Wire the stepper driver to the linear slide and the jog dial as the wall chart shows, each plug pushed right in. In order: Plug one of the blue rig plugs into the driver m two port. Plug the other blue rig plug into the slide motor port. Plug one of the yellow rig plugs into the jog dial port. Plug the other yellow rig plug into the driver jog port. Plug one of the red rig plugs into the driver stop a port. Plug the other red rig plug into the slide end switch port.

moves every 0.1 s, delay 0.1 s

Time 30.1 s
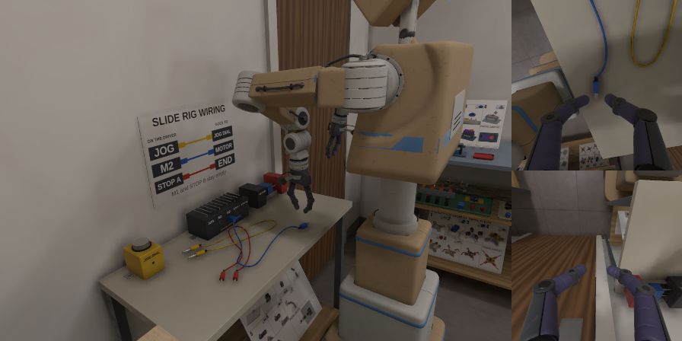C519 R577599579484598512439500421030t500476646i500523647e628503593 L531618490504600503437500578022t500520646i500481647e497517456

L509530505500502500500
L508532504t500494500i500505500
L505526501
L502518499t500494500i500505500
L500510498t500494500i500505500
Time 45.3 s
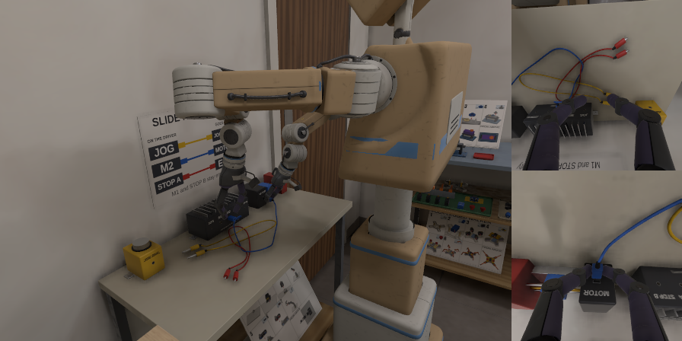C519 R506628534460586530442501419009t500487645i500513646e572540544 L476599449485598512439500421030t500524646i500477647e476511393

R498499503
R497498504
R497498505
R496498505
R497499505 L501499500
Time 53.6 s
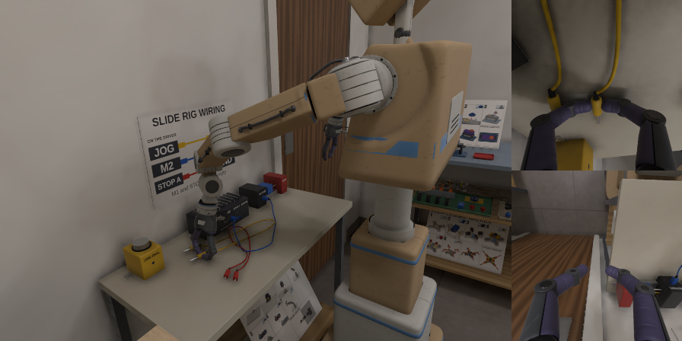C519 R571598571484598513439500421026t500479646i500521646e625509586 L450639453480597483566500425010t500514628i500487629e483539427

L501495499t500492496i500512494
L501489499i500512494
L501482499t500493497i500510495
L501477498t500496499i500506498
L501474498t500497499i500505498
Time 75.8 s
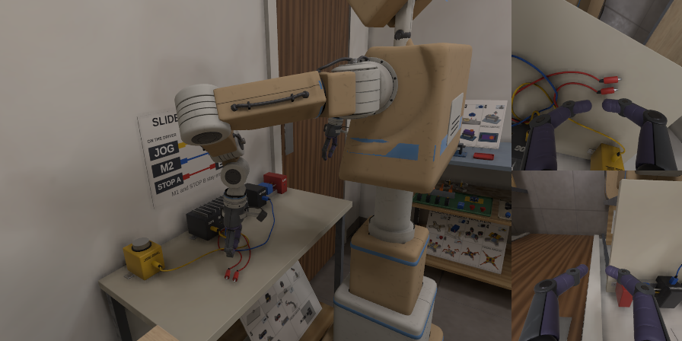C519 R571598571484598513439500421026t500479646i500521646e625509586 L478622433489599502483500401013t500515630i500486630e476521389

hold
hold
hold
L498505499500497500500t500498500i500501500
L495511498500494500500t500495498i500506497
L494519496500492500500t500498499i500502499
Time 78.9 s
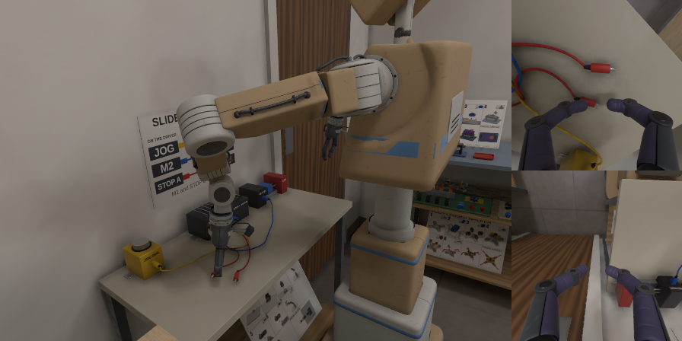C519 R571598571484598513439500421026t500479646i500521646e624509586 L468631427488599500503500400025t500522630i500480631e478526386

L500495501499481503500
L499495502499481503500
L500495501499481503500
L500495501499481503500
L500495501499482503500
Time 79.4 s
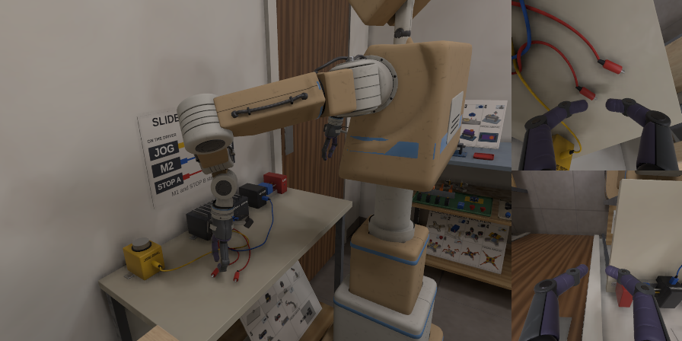C519 R571598571484598513439500421026t500479646i500521646e624509586 L467629428484598493540500408023t500520630i500480631e477526391

L499495502498482502500
L499495501498481502500
L500495501498481502500
L500495501498481503500
L499495501497481502500e499499519
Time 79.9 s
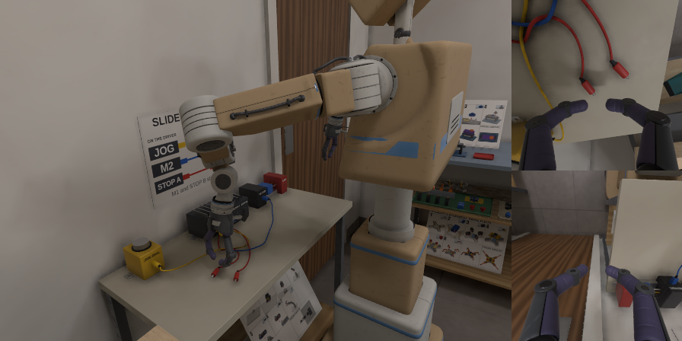C519 R571598571484598513439500421026t500479646i500521646e624509586 L466627429484598485568500426023t500520630i500480631e476527396

L499495501497481502500
L499495502497481502500
L500496501498481502500e500499517
L499495501497481501500e500494519
L499495501497481501500
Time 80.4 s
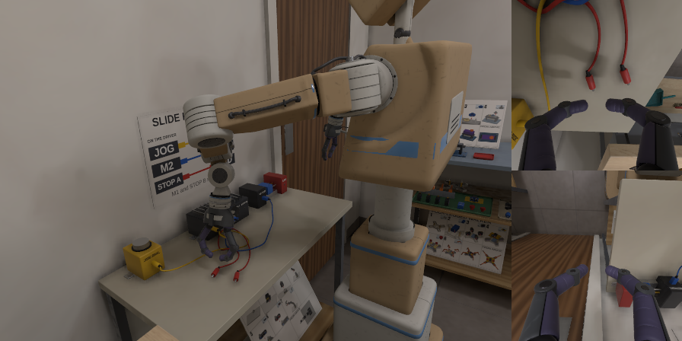C519 R571598571484598513439500421026t500479646i500521646e624509586 L465625429487596475589500454023t500520630i500480631e476526404

L499495501497482501500
L499495500497482501500e502499514
L499495501498483501500e501496517
L499496501498486501500e501497516
L500497500498490500500
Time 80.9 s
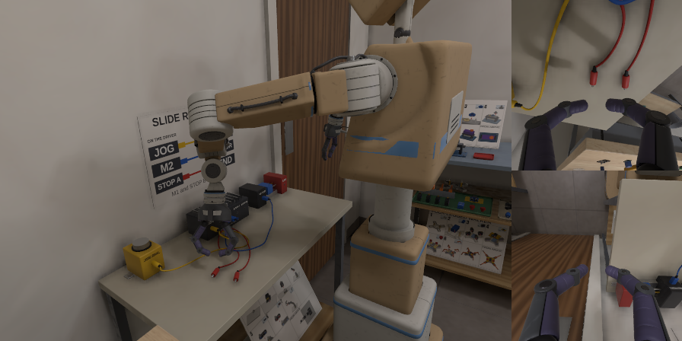C519 R571598571484598513439500421026t500479646i500521646e624509586 L465623430495595468599500485023t500520630i500480631e476524412

L500497500499494500500
L501498499
hold
hold
hold
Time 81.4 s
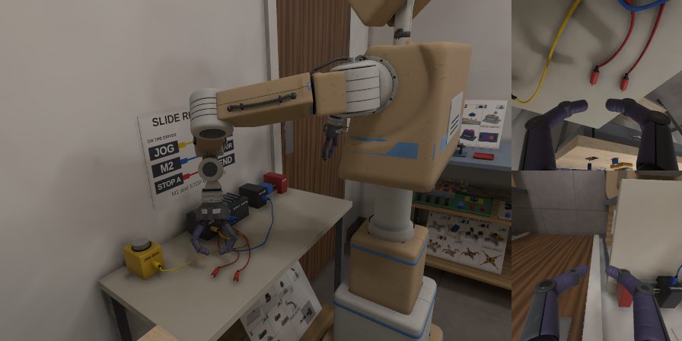C519 R571598571484598513439500421026t500479646i500521646e625509586 L464622430498594466600500495023t500520630i500480631e476524414

L500504499500505500500
L500510499500509500500
L500515500500513500500
L499518500500515500500
L499523500500514500500
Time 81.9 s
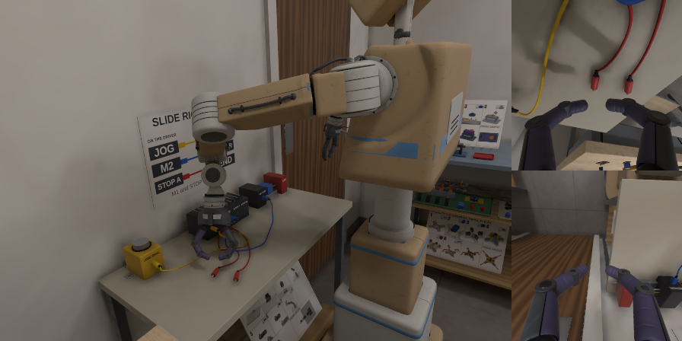C519 R571598571484598513439500421026t500479646i500521646e625509586 L464627431494594466598499481023t500520630i500480631e477526415

L500525500501512501500t500495500i500505500
L501523499501507501500
L501518499t500496500i500506500e505517503
L500509499500501500500t500497500i500506500e504511502
Lt500497500i500506500
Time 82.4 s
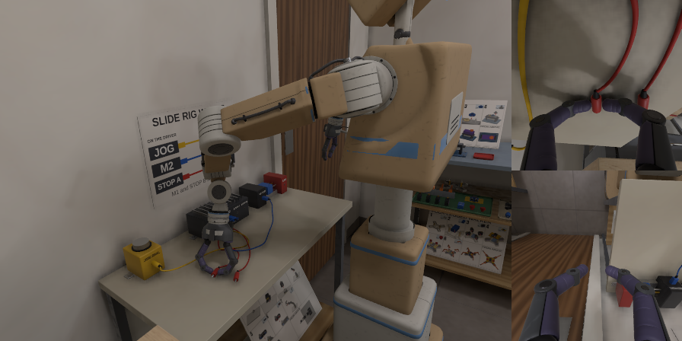C519 R571598571484598513439500421026t500479646i500521646e625509586 L463639431489594467595500468013t500515630i500486630e479534417

L501501499t500502500i500501500
Lt500499498i500505497
Lt500495496i500510494
L502500499t500492496i500513493
hold
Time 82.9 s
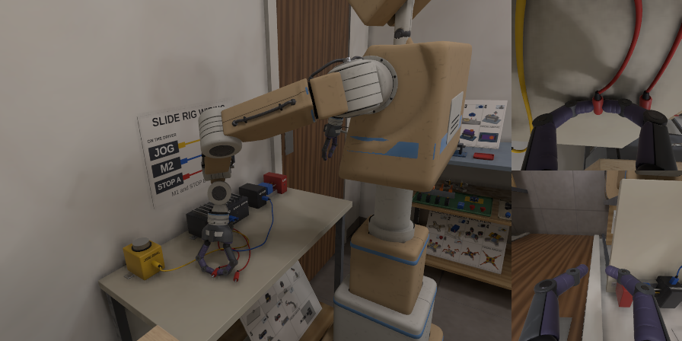C519 R571598571484598513439500421026t500479646i500521646e625509586 L463639431489594467594500467009t500515628i500489629e479535417

L502498499t500492497i500512494
L501492499i500513494
L501483499
L501473499t500495498i500509496
L501468499t500497499i500505498e495479495
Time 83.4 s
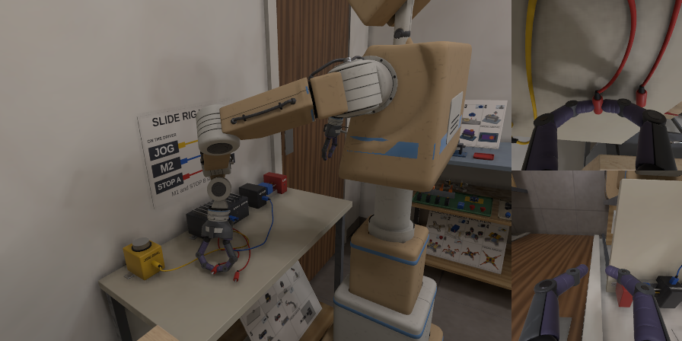C519 R571598571484598513439500421026t500479646i500521646e625509586 L463635431489594468594500467008t500514629i500490630e478533416

L501467499t500496498i500507496e495477496
L501470499t500494497i500509495e496480498
L501482498t500495498i500507496
Lt500494497i500509495
L501498499t500497498i500506497
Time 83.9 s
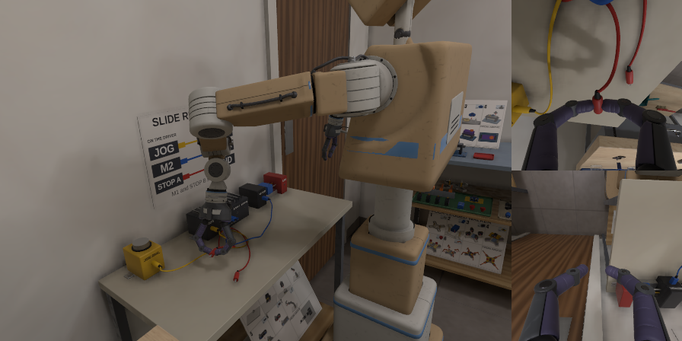C519 R571598571484598513439500421026t500479646i500521646e625509586 L463622431489594468594500467008t500514629i500489630e476524413

hold
hold
Lt500496498
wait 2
B500498500
B500488500
B500475500
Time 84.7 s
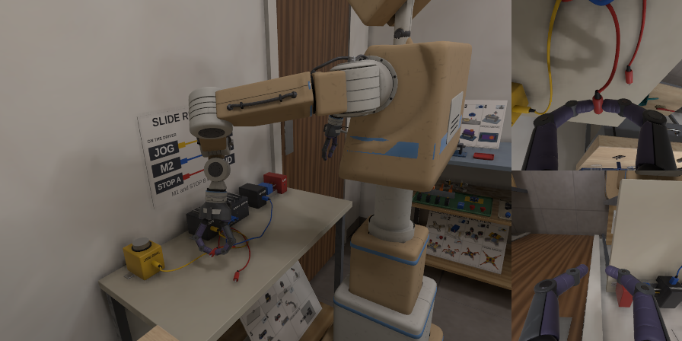C519 R571598571484598513439500421026t500479646i500521646e625509586 L463622431489594467594500467009t500515629i500489630e476524413

B500466500
B500467499
B500480499
R498497496500500500500
hold
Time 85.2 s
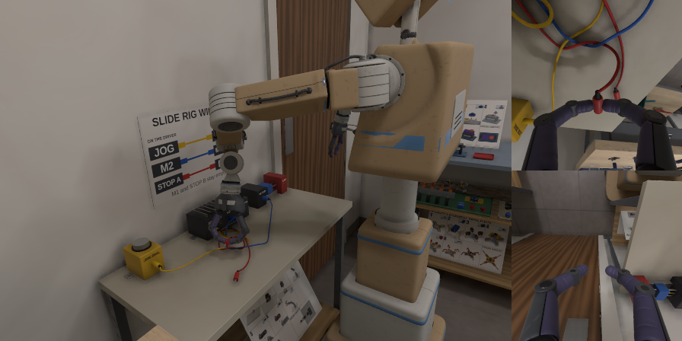C519 R581599584484598512439500421026t500479646i500521646e633509597 L473622443488594467594500467009t500515629i500489630e484524424

hold
hold
hold
hold
hold
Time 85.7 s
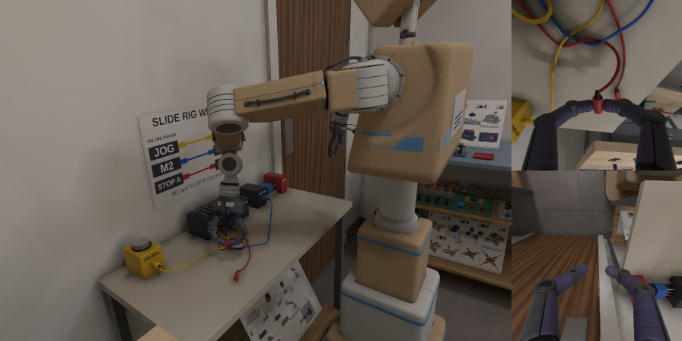C519 R579598582484598512439500421026t500479646i500521646e634509597 L471623441489594468594500467009t500515629i500489630e484524424

hold
hold
hold
L504499507500508499500i500507496
L506499515499516498500t500494497i500509494
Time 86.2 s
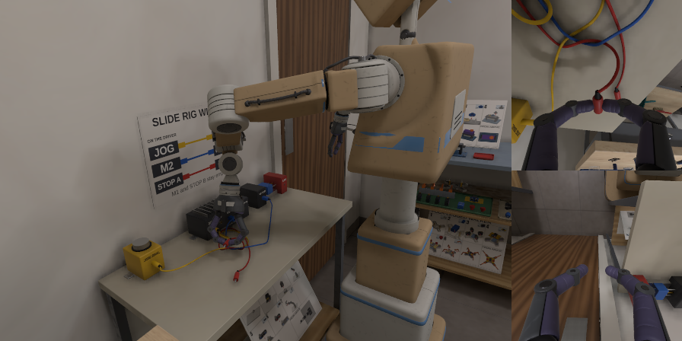C519 R580598582484598512439500421026t500479646i500521646e633509597 L472622442489594467594500467009t500515629i500489630e484524424

L509500523498523497500
L510500527498527496500t500493497i500510494
L511500530498530496500i500510495
L511500531497531497500t500493497i500511494
L512501531497532497500t500491496i500513493
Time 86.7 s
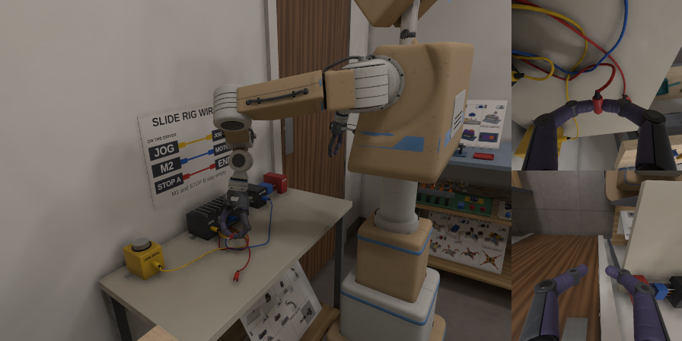C519 R580598582484598512439500421026t500479646i500521646e633509597 L475623454482594471573493432008t500514629i500489630e486524433

L511501530496531497500t500490495i500516491e512498530
L510501529496531498500t500489494i500518489
L510501530496530498500t500488493i500520487
L511502531496531499500t500487492i500522485
L511502530496531499500
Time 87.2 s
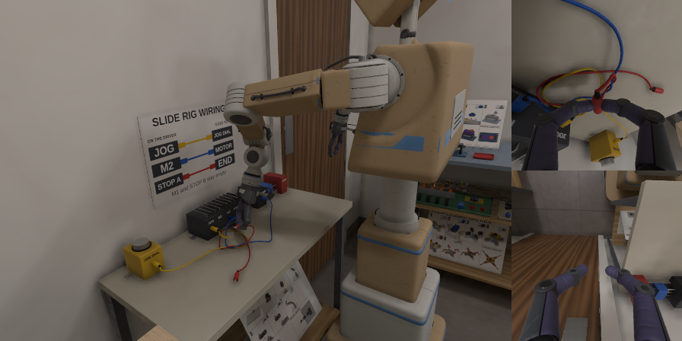C519 R580598582484598512439500421026t500479646i500521646e633509597 L480624471471593477525484404007t500513630i500489630e492524448

L511503530496532500500
L511503529496531500500
L511503529495531501500
L510503530495531502500
L504506529494527503500e519511519
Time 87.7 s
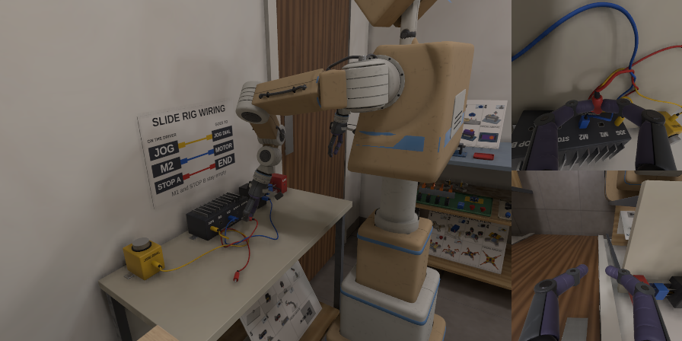C519 R580598582484598512439500421026t500479646i500521646e633509597 L485626487462592489470476408007t500513630i500490630e500525459

L499509529493523504500e521520517
L492511523492514506500e526526517
L487509515493506506500e528526517
L491505506496501504500e520518511
L497501500499500502500
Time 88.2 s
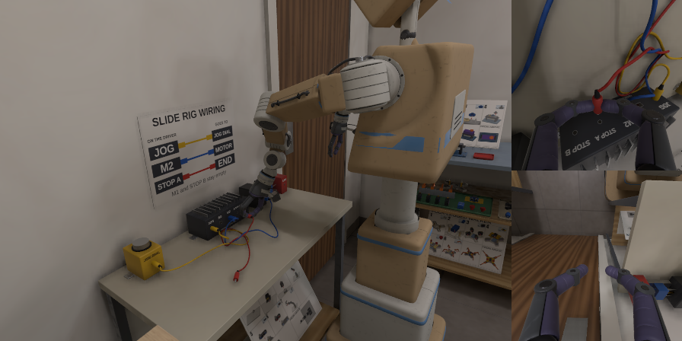C519 R580598582484598512439500421026t500479646i500521646e633509597 L484631500453588491444463426007t500513630i500490630e512534469

Lt500488493i500520486
Lt500492496i500514491
Lt500495497i500511493
hold
Lt500494497
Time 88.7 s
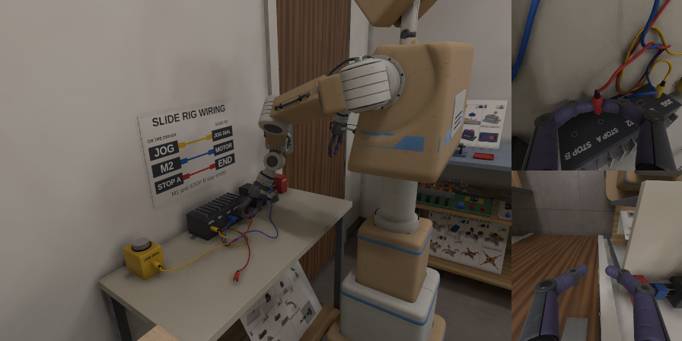C519 R580598582484598512439500421026t500479646i500521646e633509597 L482632501451586489445459427007t500514630i500490631e514535469

Li500510494
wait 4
L496496501
L493495503
L491495504e504504502
L493497504500500499500e505507502
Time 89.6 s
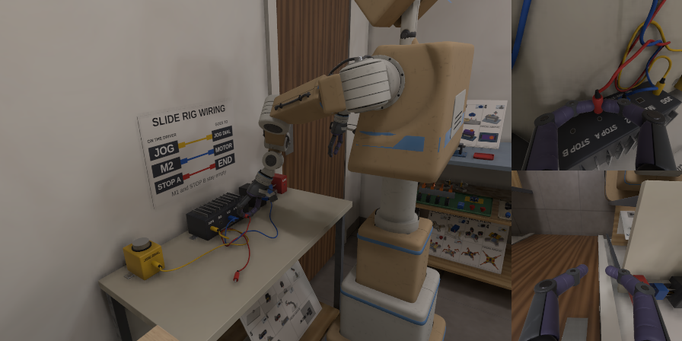C519 R580598582484598512439500421026t500479646i500521646e633509597 L480631502451586489445459427008t500514630i500490631e514535470

L495498502e505507503
L496498501500500500500e505506502
L497498501e505506502
L496498502t500493496i500511493e506505502
L495498502t500491495i500514491
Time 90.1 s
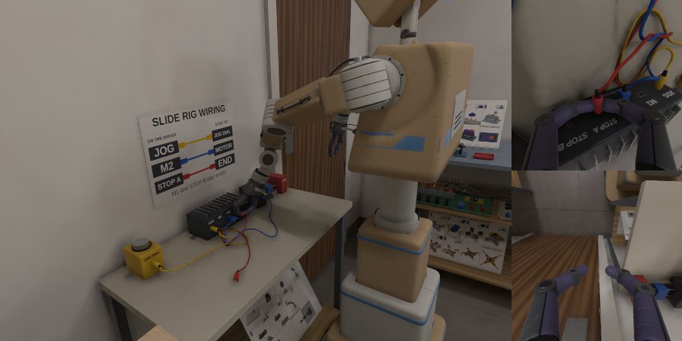C519 R580598582484598512439500421026t500479646i500521646e633509597 L478631504451587489445459427008t500514630i500490630e515537470

L494498503t500490495i500515490
L493498503t500489494i500517488
L492498504t500487493i500519487
L491498505t500486492i500521485
L493498504
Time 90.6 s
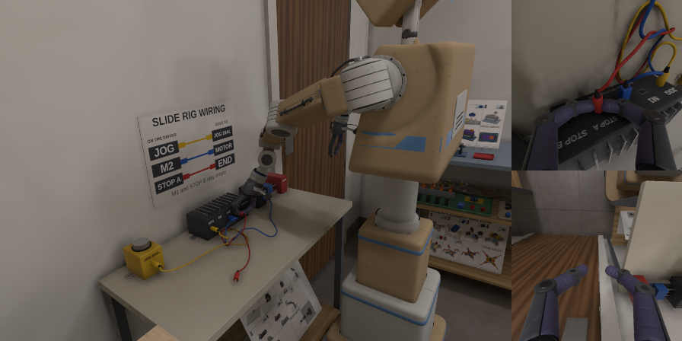C519 R580598582484598512439500421026t500479646i500521646e633509597 L476631505451587489445459427007t500514629i500490630e518539471

Li500521486
hold
hold
L498498499
L502498496
